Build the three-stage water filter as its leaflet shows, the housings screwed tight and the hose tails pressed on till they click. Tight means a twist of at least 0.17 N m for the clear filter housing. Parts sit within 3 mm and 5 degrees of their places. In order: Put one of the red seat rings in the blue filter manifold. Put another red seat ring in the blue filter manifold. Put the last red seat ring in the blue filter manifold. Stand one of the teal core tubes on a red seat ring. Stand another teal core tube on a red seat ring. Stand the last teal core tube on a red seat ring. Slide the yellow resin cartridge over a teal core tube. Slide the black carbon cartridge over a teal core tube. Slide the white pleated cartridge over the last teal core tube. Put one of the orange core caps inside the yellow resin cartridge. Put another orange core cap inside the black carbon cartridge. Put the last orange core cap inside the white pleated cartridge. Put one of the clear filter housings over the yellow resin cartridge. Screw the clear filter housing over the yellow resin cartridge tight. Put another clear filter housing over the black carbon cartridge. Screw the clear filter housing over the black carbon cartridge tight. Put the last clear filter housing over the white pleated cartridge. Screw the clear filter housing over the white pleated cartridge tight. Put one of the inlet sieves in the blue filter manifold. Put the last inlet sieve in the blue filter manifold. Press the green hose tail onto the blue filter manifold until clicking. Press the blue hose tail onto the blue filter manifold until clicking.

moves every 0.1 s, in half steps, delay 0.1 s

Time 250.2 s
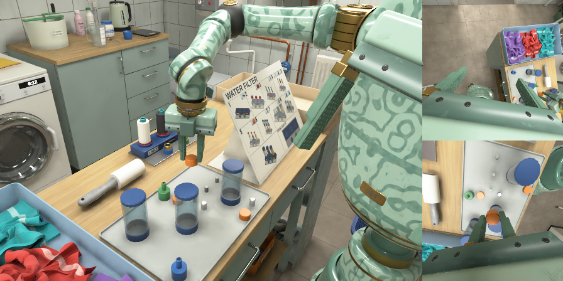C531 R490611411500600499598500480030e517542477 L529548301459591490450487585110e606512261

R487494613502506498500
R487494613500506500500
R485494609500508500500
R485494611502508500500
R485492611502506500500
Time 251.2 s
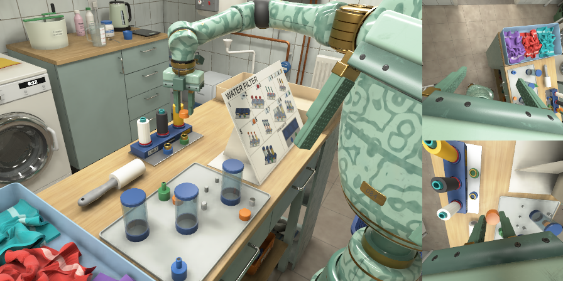C531 R482608469500600499595500469030e544542505 L529548301459591490450487585110e606512261

R487494611502506500500
R487492611502506500500
R485492611502506500500
R485494611500506500500
R485498609500508500500
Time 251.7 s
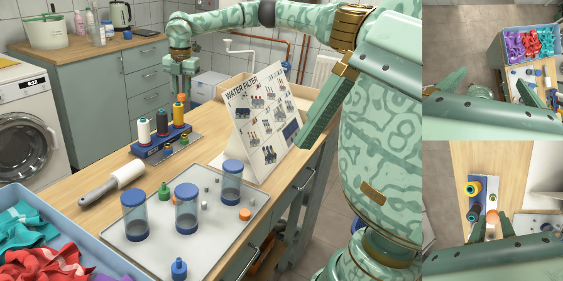C531 R478607499500600499593499464030e549542508 L529548301459591490450487585110e606512261

R488516597502506500500
R489536581504504502500
R492544548502502502500
R497540520
R500522502
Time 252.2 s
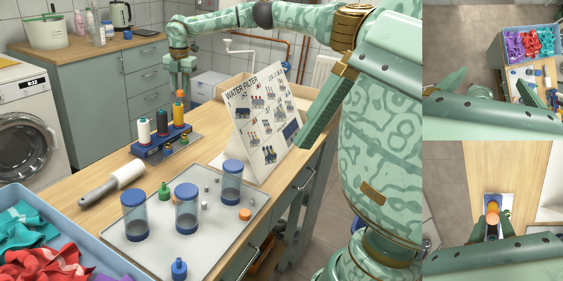C531 R476615515500600499592500460030e545543506 L529548301459591490450487585110e606512261

hold
hold
hold
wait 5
R500502498
hold
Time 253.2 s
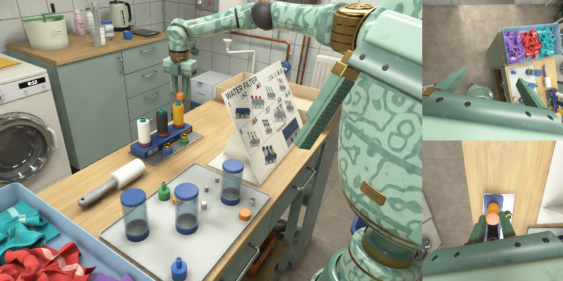C531 R476616515500600500592500460030e545543506 L529548301459591490450487585110e606512261

R502500498
R502498500
hold
R500498498
R493500488
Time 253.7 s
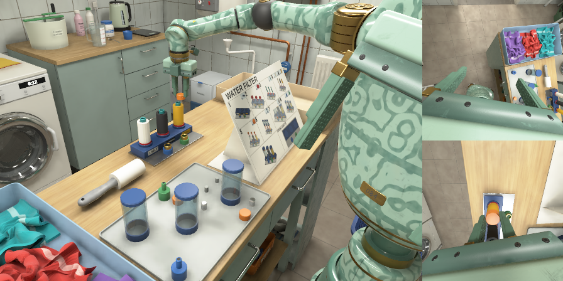C531 R476616515500600500592500460030e545543506 L529548301459591490450487585110e606512261

R489502480
R489506480
R493512486500500502500
R498516494
R500516498
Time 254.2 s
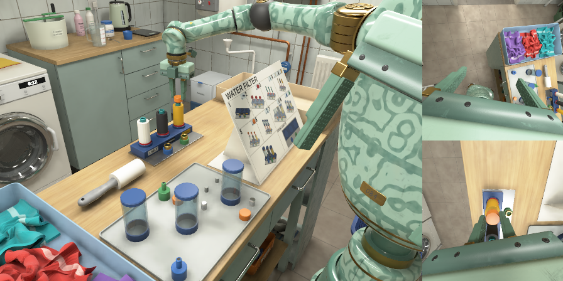C531 R474618511499600500592500460030e543544505 L529548301459591490450487585110e606512261

R500514500
R500512500
hold
hold
hold
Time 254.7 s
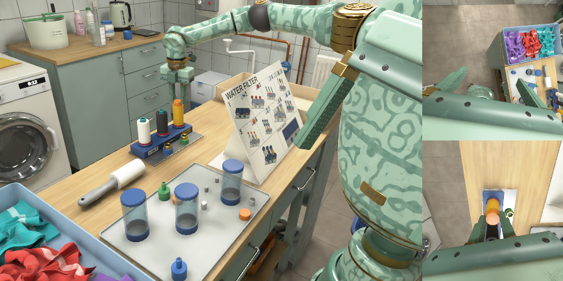C531 R473621511499600500592501460030e542544504 L529548301459591490450487585110e606512261

R502502500500500500510
hold
hold
hold
R500496500
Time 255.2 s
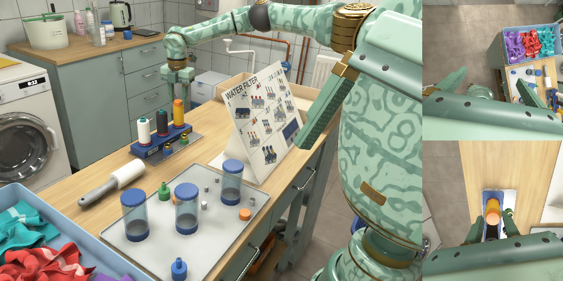C531 R473621511499600500592501460040e543544504 L529548301459591490450487585110e606512261

R500482500
R500464500
R502434496
R504410492
R505394486502496498500
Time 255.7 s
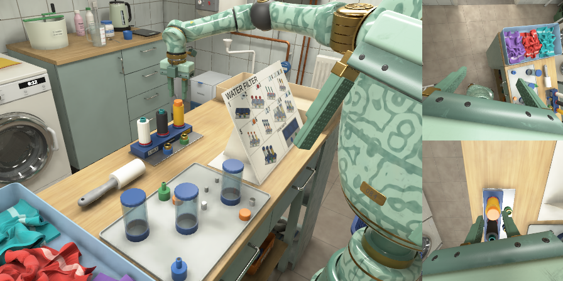C531 R474608511499600500592501460040e546542506 L529548301459591490450487585110e606512261

R509392478502494498500
R515394465502490498500
R522402455502486496500
R529416441504482496500
R535428424506478496504
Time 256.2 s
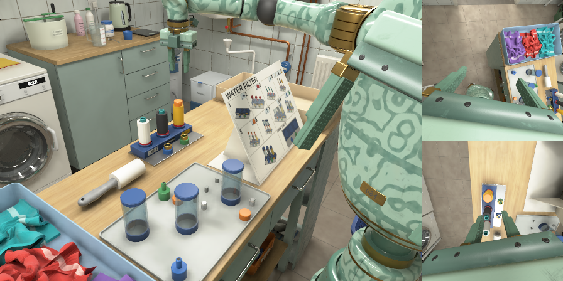C531 R479582501500600502595501470040e549540508 L529548301459591490450487585110e606512261

R540448412506474496500
R544466406506472498500
R548484402506470498500
R550498400508470498500
R550510400508470498500
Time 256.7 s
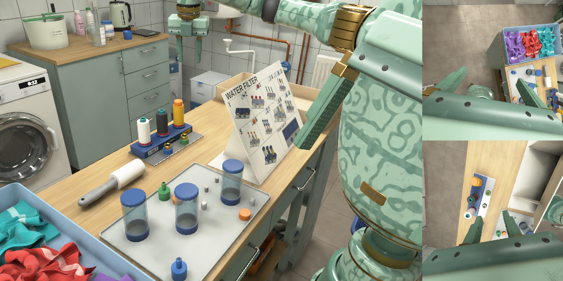C531 R489575480500600509600501492044e549539508 L529548301459591490450487585110e606512261

R548520400506470498500
R548526402506470498500
R548528402506470500500
R548530400506470500500e457494472 Le500500500
R548528402506470500500
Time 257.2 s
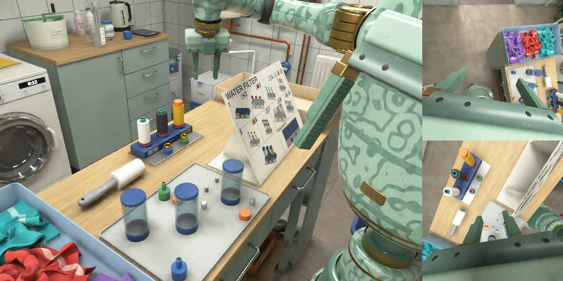C531 R501580455496599516598501519044e541539503 L529548301459591490450487585110e606512261

R546528404506470500500
R548530402506470502500
R548532402506470502500
R546536404504472502500
R544546408504472502500
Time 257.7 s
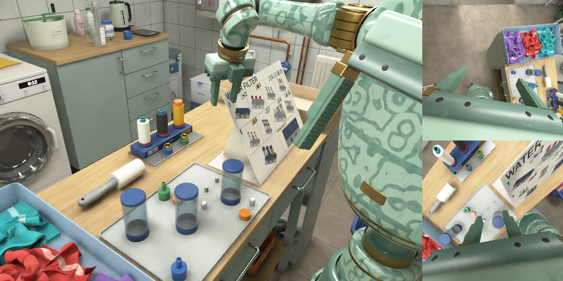C531 R512588430490597521590500544044e524539487 L529548301459591490450487585110e606511261

R542554412504472502500
R541566418504476502500
R537576426504478504500e456534408
R531586437502480504500e468532413
R526594447502484502500e477528421
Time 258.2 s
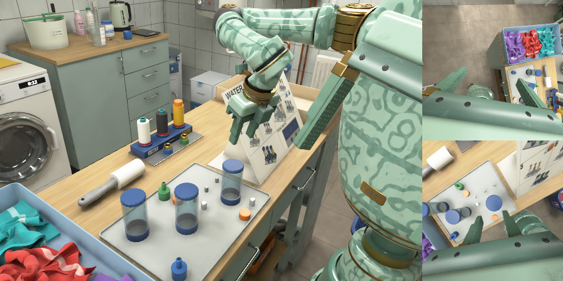C531 R523607407481596523577500563044e511547463 L529548301459591490450487585110e606512261

R520600461502488502500e483524435
R515608473500490502500e491528440
R509606484e498538460
R506600492500496500500
R504578498
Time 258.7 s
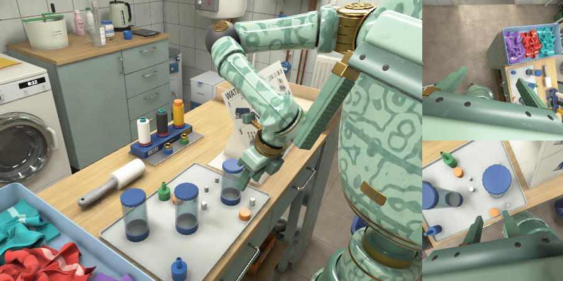C531 R526631400479595523573500568044e509556448 L529548301459591490450487585110e606512261

R502552500e503522488
R502526500e500502492
Re498496498
hold
hold
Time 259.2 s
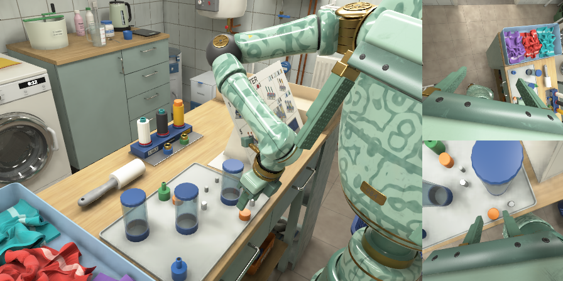C531 R526641400479595523573500569044e510558446 L529548301459591490450487585110e606511261

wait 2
R500510502
R498524502
R498538502
R500544502
R502536500
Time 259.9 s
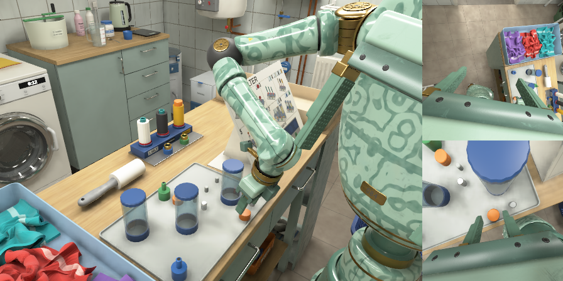C531 R526648400479595523573500569044e511563446 L529548301459591490450487585110e606512261

R500522500
R500510500498498500500
hold
hold
hold
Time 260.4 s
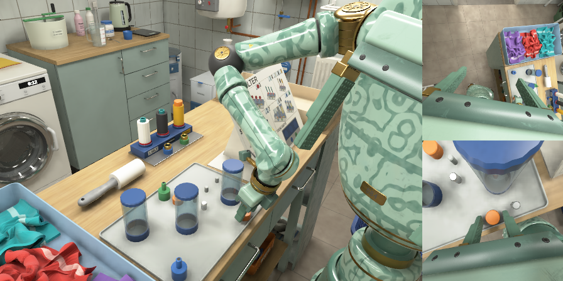C531 R525651400479595522572500569044e511565446 L529548301459591490450487585110e606512261

R500500500500500500481
hold
hold
R502498500
hold
hold
hold
R500500500500500500494
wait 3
R500482500
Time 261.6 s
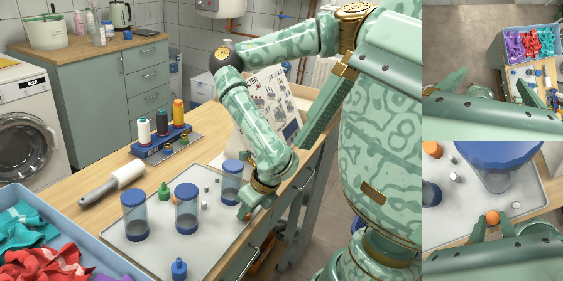C531 R526651400479595522572500569030e511565446 L529548301459591490450487585110e606512261

R500460502
R498430502500502500500
R496406504
R495392512502504500500
R491386520502506500500
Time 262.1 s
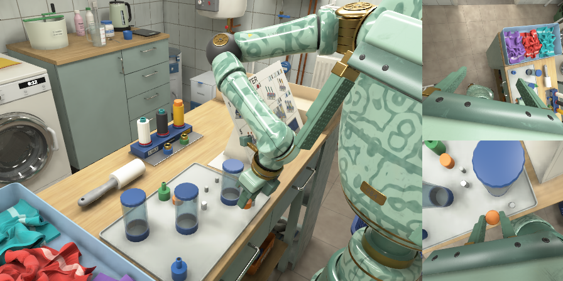C531 R525635401479595522573501569030e509552450 L529548301459591490450487585110e606512261

R481394535502508500500
R472404551500512500500
R461430574500516500500
R450454590502520500500
R444472598502522500500
